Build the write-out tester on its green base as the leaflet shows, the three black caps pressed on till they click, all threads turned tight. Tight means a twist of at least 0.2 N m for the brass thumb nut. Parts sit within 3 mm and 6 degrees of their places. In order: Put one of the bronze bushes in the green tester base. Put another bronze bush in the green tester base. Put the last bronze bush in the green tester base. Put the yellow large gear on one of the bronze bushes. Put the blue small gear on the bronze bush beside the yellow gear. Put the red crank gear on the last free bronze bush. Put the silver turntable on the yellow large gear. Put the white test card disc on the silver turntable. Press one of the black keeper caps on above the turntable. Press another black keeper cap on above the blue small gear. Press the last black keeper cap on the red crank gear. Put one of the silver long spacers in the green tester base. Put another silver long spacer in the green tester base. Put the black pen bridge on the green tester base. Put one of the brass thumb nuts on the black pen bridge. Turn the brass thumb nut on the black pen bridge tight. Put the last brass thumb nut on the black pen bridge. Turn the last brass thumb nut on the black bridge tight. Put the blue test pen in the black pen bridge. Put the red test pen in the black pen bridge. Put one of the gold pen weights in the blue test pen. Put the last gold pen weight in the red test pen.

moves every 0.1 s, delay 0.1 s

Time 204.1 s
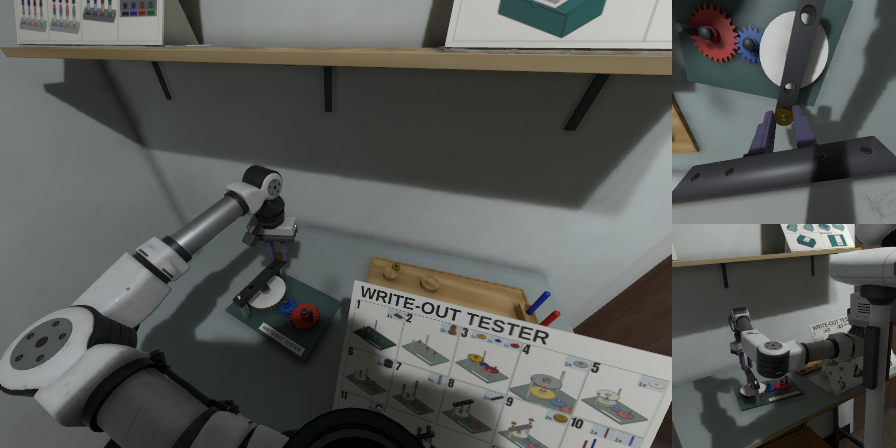C538 R463617362501600500401501517025e421574282

hold
hold
R501500500500499500510
R501500500500499500509
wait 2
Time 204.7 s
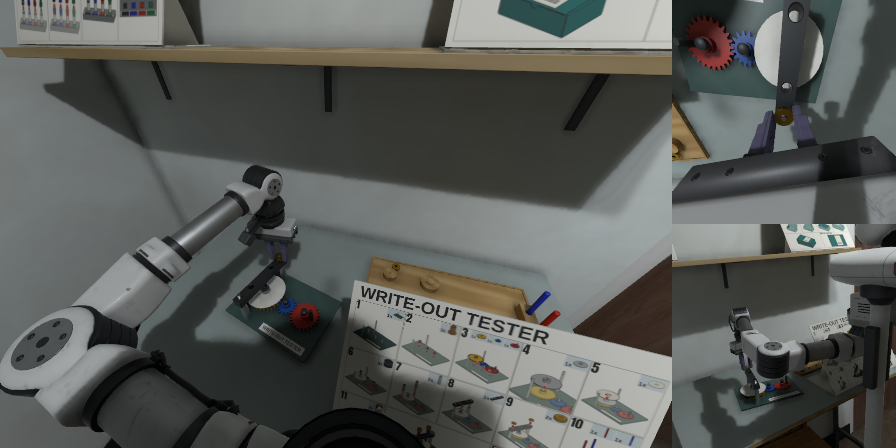C538 R463617362501600500402501518025e421574282

hold
hold
R500500500500487500500
R500500500500465500500
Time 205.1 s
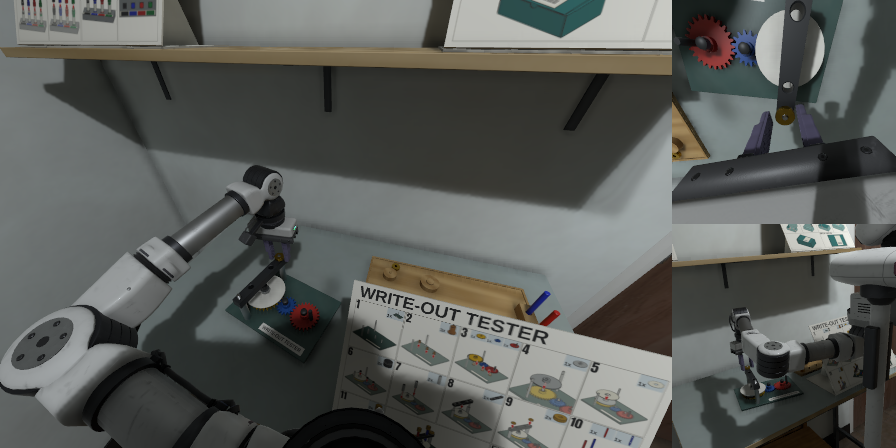C538 R463617362501600500401501516034e421574283

R500500500500450500500
R499500500500445500500e500499500
R499500500500444500500
R500500500500444500500
